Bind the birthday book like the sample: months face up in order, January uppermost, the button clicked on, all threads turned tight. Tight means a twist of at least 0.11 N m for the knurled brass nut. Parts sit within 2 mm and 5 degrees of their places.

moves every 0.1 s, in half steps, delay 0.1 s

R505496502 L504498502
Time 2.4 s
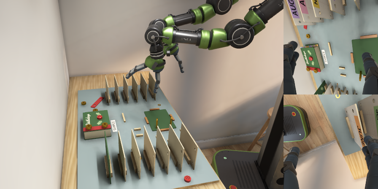C529 R537626548500600500401500512126t500425646i512574647m488574647e600545573 L502625504453588506587548490126t500575645i512426647m488426647e600563492

R505490502e494486499 L504492502
R505476502e494472499 L504478502e493474501
R505460502e496456500 L502460501e493458501
R505450502e496446500 L502450501e493446501
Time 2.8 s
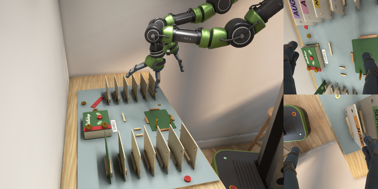C529 R537623548500600500401500512126t500425646i512574647m488574647e600542573 L502622504453588506587548490126t500575645i512426647m488426647e600560492

R508450501e494440499 L504450502e493444501
R508464501e494452499 L504464502e493456501
R505480502
hold
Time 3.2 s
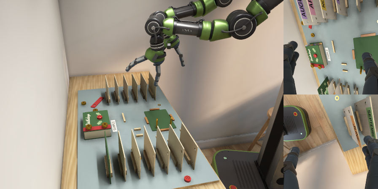C529 R537617548500600500401500512126t500425646i512574647m488574647e600535573 L502616504453588506587548490126t500575645i512426647m488426647e600553492

hold
R504496502 L502496501
hold
hold
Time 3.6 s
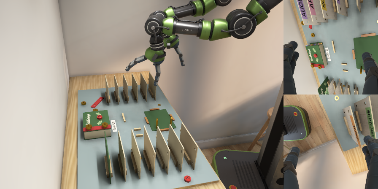C529 R537617548500600500401500512126t500425646i512574647m488574647e600535573 L502616504453588506587548490126t500575645i512426647m488426647e600553492

R487490500500500511500t500505500i500495500m500495500 L503496503501500503500t500492500i500508500m500508500
R461482500501498522500 L499498508505498504500t500488500i500512500m500512500
R422468498501496538500 L493498515508496506500t500488500i500511500m500511500
R392452497501496551500t500503501i500498501m500498501 L490496517512494508500t500489500i500511500m500511500
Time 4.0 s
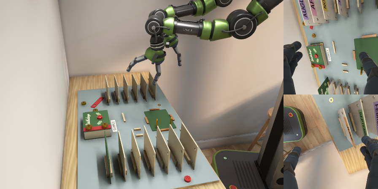C529 R530614548489599501401489511122t500430646i512569647m488569647e600535573 L501615505451587507587550492110t500564646i512437647m488437647e600553492

R375434496501494560500t500510503i500493502m500493502 L486494522517494512500t500489500i500511500m500511500
R373422495502494563500t500503501i500498501m500498501 L483492527520492514500t500489500i500511500m500511500
R379412496504492563500t500506501i500495501m500495501 L481490531524490515500t500489500i500511500m500511500
R385404496504492563500t500509501i500493501m500493501 L479486532526490516500t500489500i500511500m500511500
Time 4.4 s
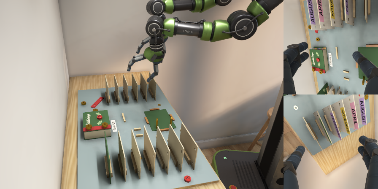C529 R506602547454589501411454507112t500436647i512565648m488565648e599534572 L498615509445582515583556503085t500552646i512449647m488449647e601554492

R392396495503492561500t500509501 L479482532525490518500t500489500i500511500m500511500
R400388494503492561500t500493498i500505498m500505498 L479480532525488518500t500489500i500511500m500511500
R407380493502492558500 L480478530526488516500t500489500i500512500m500512500
R416376492502492558500 L480478528526488516500t500488500i500512500m500512500
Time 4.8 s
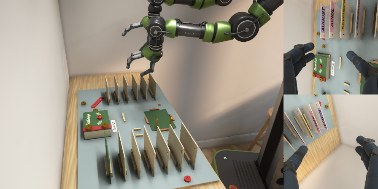C529 R487583546426567501433426501112t500435647i512564648m488564648e600534571 L493611515436573522576562518059t500539646i512462647m488462647e603556491

R425368492502492558500 L481474527526488516500t500496500i500503500m500503500
R435364493505492557500t500498499 L484472526526488516500t500492498i500506499m500506499
R446358493505492557500 L482468525528486515500t500496500i500504500m500504500
R453354492505492557500 L483468523528486515500t500493498i500506499m500506499
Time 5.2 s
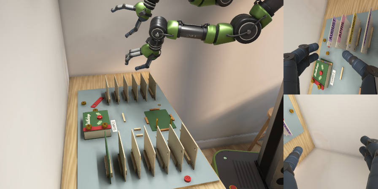C529 R473558545408538498462408496119t500431646i512567647m488567647e600535571 L489607520427563528569564534043t500530645i512470647m488470647e605558491

R463350490506492555500 L484468521526486514500t500484496i500513497m500513497
R472348489506492555500 L485466519526488516500t500497500i500503500m500503500
R483346490504492554500 L485464519526486514500t500503502i500499501m500499501
R491348487503492556500 L485466518526486514500
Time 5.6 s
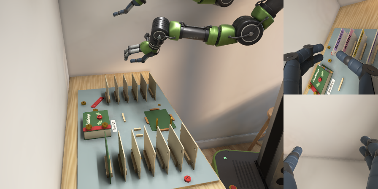C529 R467531543400506494495401491120t500431645i512567647m488567647e601535570 L486601523420551531560563550030t500523644i512476646m488476646e607559490

R501348487504492554500 L484466515525486513500t500505501
R510348487506492555500 L485464513525486513500
R521346488506492555500 L484462510525486512500
R530348487506492555500 L487464509527484512500
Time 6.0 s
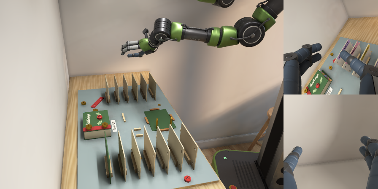C529 R467503540404473488528405488120t500431645i512567647m488567647e601536570 L482595526414541531550558564037t500528646i512473647m488473647e609560490

R543352489504492554500 L486464507527484512500
R552356486504492554500 L489464506527484512500
R563360487502492554500 L488462503525484512500
R572362487502492554500 L488462501526484510500
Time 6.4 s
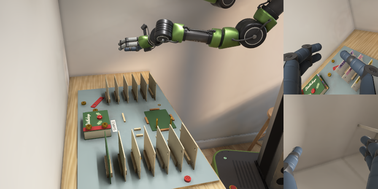C529 R475477537419445483558419487120t500431645i512567647m488567647e602537569 L479588526409530528540549578038t500528646i512473647m488473647e610562490

R582368489502492554500 L490462498526484510500
R588374490502492554500 L491464496526484510500
R599382490501490555500 L492466494526484510500
R608388490499488555500 L493466492526482510500
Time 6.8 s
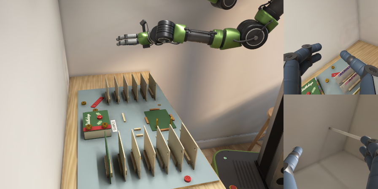C529 R490454534441422478581442489120t500431645i512568647m488568647e604538568 L477582525405521523529537588038t500528646i512473647m488473647e612563490

R618398492498488554500 L495466491524482509500
R623404495498488554500 L496466489525482507500
R631414498496486553500 L497468488525482507500
R636424500496486553500 L496470485527482508500
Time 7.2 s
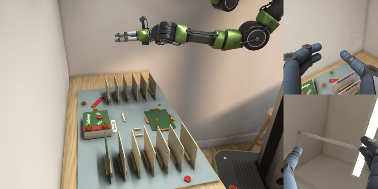C529 R512436532471408475596471496120t500431645i512568647m488568647e606540568 L475576523402514515518523596038t500528646i512473647m488473647e614564490

R643438505492484551500 L497474483525482507500
R645448509489482552500 L499474482525482507500
R646458516488478551500 L500476480526482505500
R647468521487476549500 L501478478524482504500
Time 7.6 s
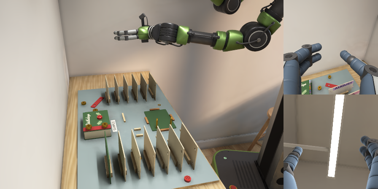C529 R538426532504402478600502507120t500431645i512568647m488568647e609544568 L474572519401509505506508600038t500528646i512473647m488473647e616565490

R649480530485474548500 L501480478524480504500
R648490541481470546500 L504482477524480504500
R645506553477466545500 L506486476525480503500
R640518564473460540500 L507488475525480503500
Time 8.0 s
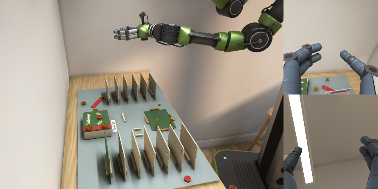C529 R564425538533406491592531523120t500431645i512568647m488568647e613549568 L474569515400508495494493600038t500528646i512473647m488473647e617566490

R631532575469456539500 L507492475526480501500
R620542585466450535500 L508492473526478501500
R597554597463446529500 L509496471524478500500
R572564603459442523500 L511498472524478500500
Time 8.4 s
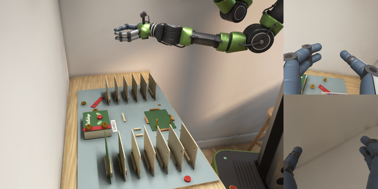C529 R586432552551416521574555539120t500431645i512568647m488568647e620555569 L475568509402510483482477596038t500528646i512473647m488473647e619567491

R545574608458442516500 L512502473523478497500
R524582607456440511500 L514506474523478497500
R501590604455440506500 L517510473523478497500
R480596597454440499500 L519512473524478496500
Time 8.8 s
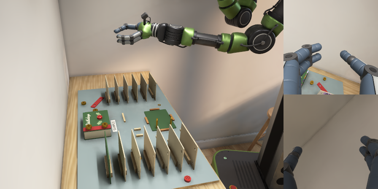C529 R592446571543431558554571545120t500431645i512568647m488568647e629562572 L477570504405515472469464588038t500528646i512473647m488473647e621568491

R462602588454440495500 L519514473522478495500
R448608580454442490500 L521518474523478493500
R438616569453442487500 L524522476523478493500
R430622556455444484500 L526524477521478492500
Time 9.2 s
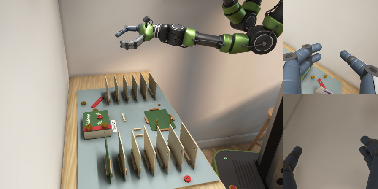C529 R584465586515449585541581541120t500431645i512568647m488568647e638568575 L480574499410523463456454577038t500528646i512473647m488473647e624569492

R428628542454448481500 L527526479520478489500
R430630534454452479500 L529530480521478488500
R433632522455454477500 L532534482522478486500
R435634512458456477500 L534538483520478485500
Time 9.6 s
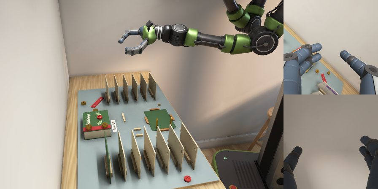C529 R570488594483474595540586530120t500431645i512568647m488568647e646572578 L484580495418535455443448564038t500528646i512473647m488473647e626570492

R440638501459458475500 L537540486518480484500
R446640493460460473500 L537542491518480484500
R456642486460464473500 L540544494518480484500
R464644482458466472500 L544546496517480481500
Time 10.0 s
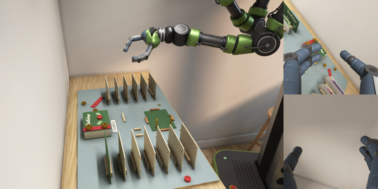C529 R559514593458502591547586520120t500431645i512568647m488568647e654574582 L491588492428548450431448550038t500528646i512473647m488473647e628571493

R471646476459468470500 L546546497515480481500
R478646470460470471500 L547546499516482479500
R487646466461472469500 L547546504516482479500
R495644463461474469500 L548546504514484478500
